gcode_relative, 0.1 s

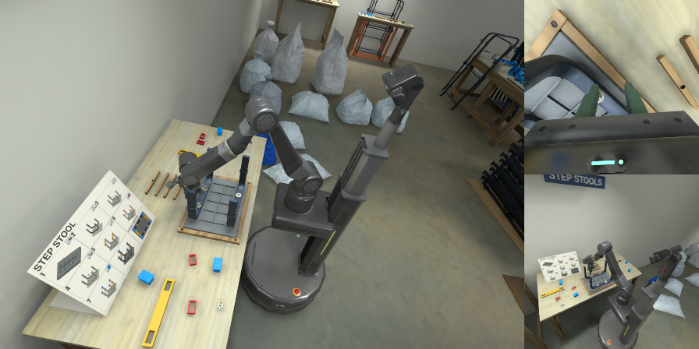R 568 137 75, -1 0 -100, 78 -62 0, 40. Base. Camera 296 918 1047, -2 -73 -68, -98 -12 16

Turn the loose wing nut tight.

G91 G1 X-4.4 Y-10.1 Z0.0 A-0.1 B0.2 C2.1 S39.7
